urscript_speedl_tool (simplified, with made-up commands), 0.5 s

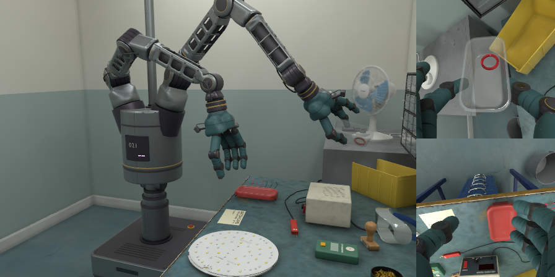R 76 368 1332, 18 98 -10, 47 0 88, 112, tips 0 -72 232, 37 68 235, 0 68 235, -37 68 235. L 590 243 1454, 70 70 17, -40 57 -72, 71, tips 0 51 232, 37 -124 233, 0 -47 234, -37 -125 232. Camera 1257, 0 18 98, 100 1 0

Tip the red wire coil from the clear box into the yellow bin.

right: speedl(in_tool([0.154, -0.142, -0.089, 0.04, 0.07, 0.29]), a=5)
right: rq_move(113)
right: set_thumb([0.000, 0.000, 0.000])
right: set_index([0.000, 0.000, 0.000])
right: set_middle([0.000, 0.000, 0.000])
right: set_ring([0.000, 0.000, 0.000])
left: speedl(in_tool([0.019, -0.017, 0.028, 0.28, 0.26, 0.58]), a=5)
left: rq_move(185)
left: set_thumb([0.000, 0.000, 0.000])
left: set_index([0.000, 0.000, 0.000])
left: set_middle([0.000, 0.000, 0.000])
left: set_ring([0.000, 0.000, 0.000])
